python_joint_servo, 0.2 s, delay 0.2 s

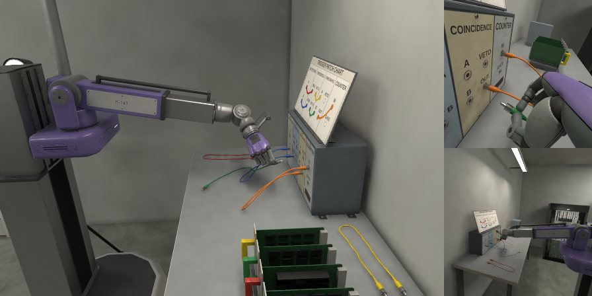R joints 1 79 161 -53 -59 116, 791 -148 94, 48 -12 -87, 1 -99 14, 0, tips 18 38 105, 19 56 103, 7 33 70, -7 28 64, -17 31 57. Torso joints 704. Base. Camera 628 -1193 589, -2 93 -37, 100 0 -5
arm.servo_j([0.025, 1.385, 0.161, -0.917, -1.033, 2.032])
arm.gripper.move(0.000)
arm.move_thumb(0.018, 0.038, 0.105)
arm.move_index(0.019, 0.056, 0.103)
arm.move_middle(0.007, 0.033, 0.070)
arm.move_ring(-0.007, 0.028, 0.064)
arm.move_little(-0.017, 0.031, 0.057)
torso.move(0.704)
base.move(0.000, 0.000, 0.000)

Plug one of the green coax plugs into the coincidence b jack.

arm.servo_j([0.034, 1.338, 0.201, -0.973, -0.947, 2.045])
arm.move_thumb(0.020, 0.061, 0.084)
arm.move_index(0.024, 0.035, 0.085)
arm.move_ring(-0.008, 0.029, 0.063)
arm.move_little(-0.017, 0.031, 0.058)
